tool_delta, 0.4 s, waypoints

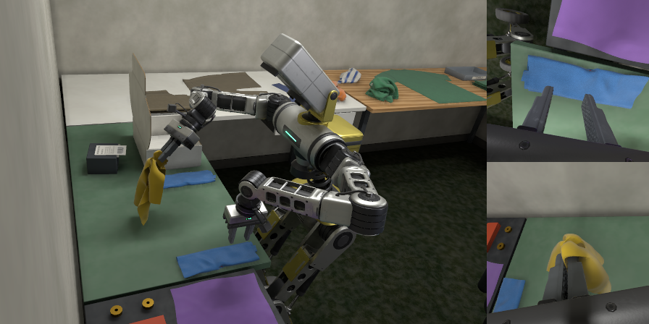R -182 651 1107, -56 64 -52, -65 4 76, 3. L 77 781 916, -7 98 16, -93 0 -38, 39. Base. Camera 895, 6 50 86, 99 -11 0

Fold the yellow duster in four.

R532477425522519485501 L499500500500500500500 B500500500
